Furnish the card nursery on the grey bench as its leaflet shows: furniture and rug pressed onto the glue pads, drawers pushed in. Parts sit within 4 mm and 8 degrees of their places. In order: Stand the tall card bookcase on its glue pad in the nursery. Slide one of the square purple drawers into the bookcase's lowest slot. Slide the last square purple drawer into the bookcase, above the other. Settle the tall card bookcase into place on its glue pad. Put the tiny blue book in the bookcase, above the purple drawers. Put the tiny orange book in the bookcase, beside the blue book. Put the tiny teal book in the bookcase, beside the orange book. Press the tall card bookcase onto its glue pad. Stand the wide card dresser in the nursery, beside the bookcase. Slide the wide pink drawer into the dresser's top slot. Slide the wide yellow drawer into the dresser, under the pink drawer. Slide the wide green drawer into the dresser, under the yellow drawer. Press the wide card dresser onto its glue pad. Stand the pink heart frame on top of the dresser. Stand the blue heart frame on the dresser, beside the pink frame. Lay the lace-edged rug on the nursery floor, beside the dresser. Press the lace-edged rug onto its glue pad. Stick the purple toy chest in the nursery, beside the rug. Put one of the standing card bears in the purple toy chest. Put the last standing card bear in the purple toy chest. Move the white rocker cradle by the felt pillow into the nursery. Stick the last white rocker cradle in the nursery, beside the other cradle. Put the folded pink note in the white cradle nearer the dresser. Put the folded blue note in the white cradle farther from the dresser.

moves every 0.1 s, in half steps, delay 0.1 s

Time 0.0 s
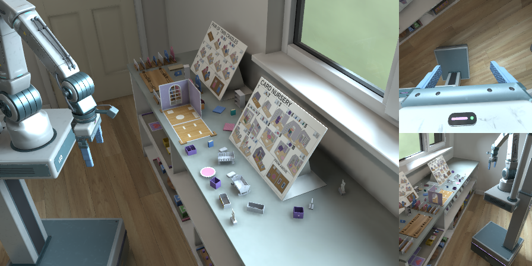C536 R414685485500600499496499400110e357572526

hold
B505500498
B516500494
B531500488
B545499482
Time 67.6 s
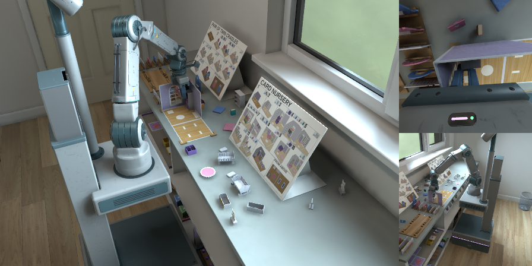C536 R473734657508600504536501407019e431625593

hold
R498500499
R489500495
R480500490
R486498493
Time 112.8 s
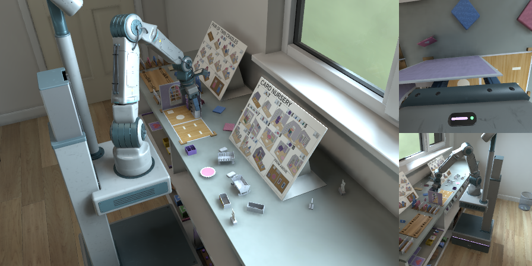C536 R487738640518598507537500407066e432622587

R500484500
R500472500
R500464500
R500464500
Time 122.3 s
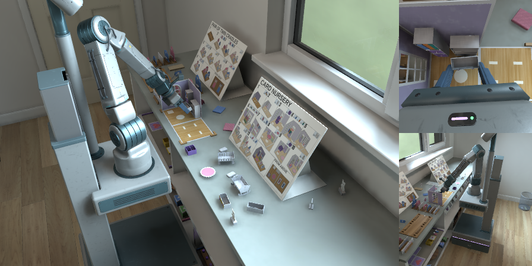C536 R475738635548583526546502411055e404622582

R513504509
R514502507
R509500504499500497500
R505500503
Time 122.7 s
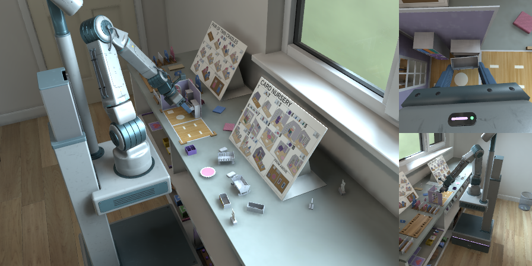C536 R478738637549583527547501412055e405623584

R505500503500500500500
R505500498
hold
R502502496500502500500
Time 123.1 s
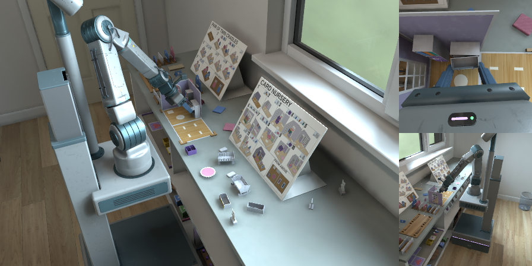C536 R479739637549583527547501412055e406623584

R502502496500504500500
R502502501500510500500
R503500504500514500500
R503500504499512502500
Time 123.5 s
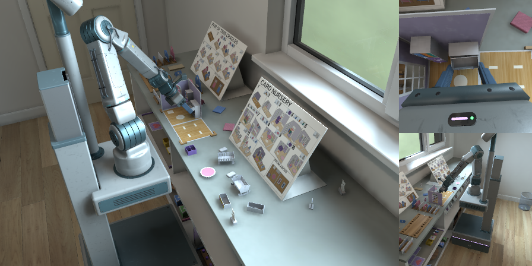C536 R479739637550583523541501409055e405624586

R499500502497506505500
R500502500495502511500
R500500500495500515500
R500498500494500517500
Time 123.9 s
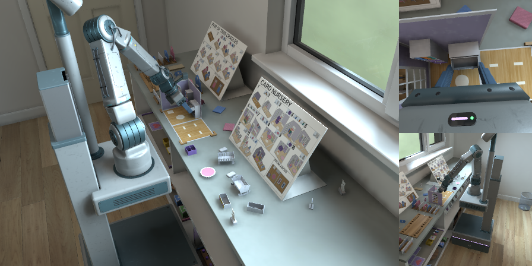C536 R479739637545587519538501407056e412622584

R500498500494498517500
R502498501496500513500
R504498502496500512500
R504498504495500511500
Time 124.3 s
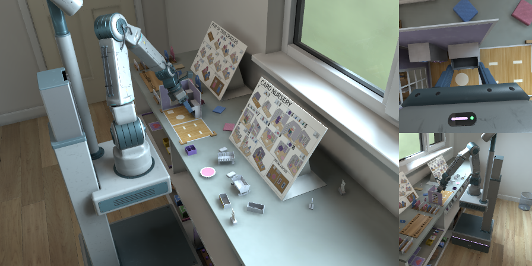C536 R479738637536592516538501407056e421619581

R505498503496502509500
R503498504499502506500
hold
R500500500
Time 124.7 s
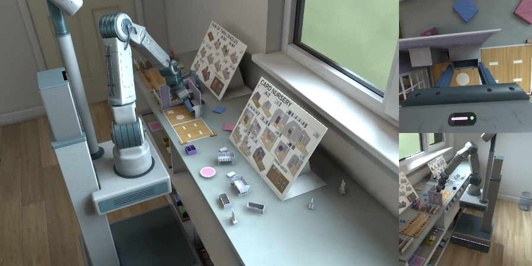C536 R480738638532594514537501407055e424619581

hold
hold
R503500499
R506500501499500502500
R505500503498500504500
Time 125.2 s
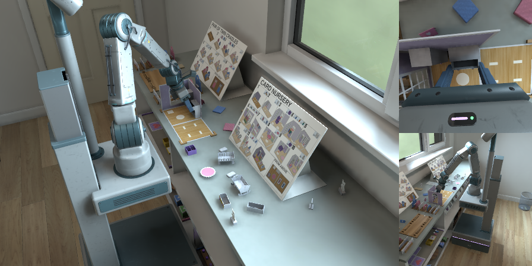C536 R481738638531594514537501407055e425619582

R505500503498498504500
hold
R502500501499500502510
R500500500500500500509
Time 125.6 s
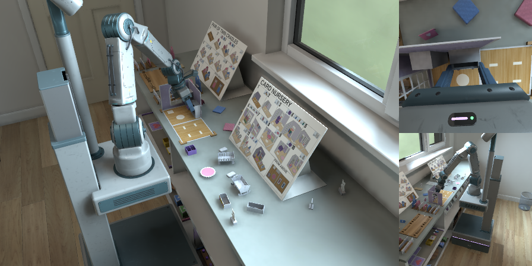C536 R481738638529595513537501407065e426619582

R500500500
hold
hold
R493500496
R484500492
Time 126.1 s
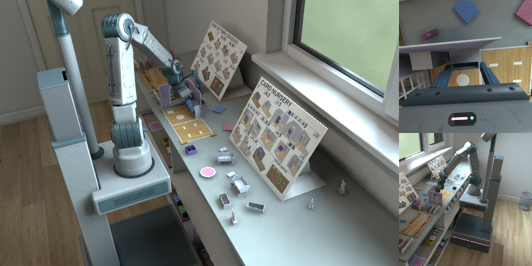C536 R481738638530595513538501407064e426619581

R479500492
R481500493
R488500496
R495500497499500502500
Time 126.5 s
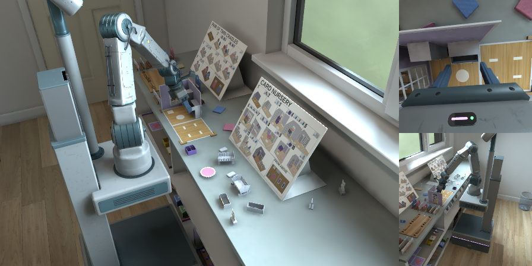C536 R477738637530595513538501407064e424619580

R498498499496500507500
R500496500496500513500
R502496501496500512500
hold
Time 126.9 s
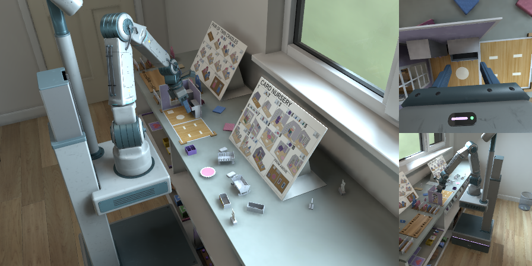C536 R477737637524596511537501407064e427618579

hold
R500500500500500500460
R500500500500500500460
R500500500500500500460
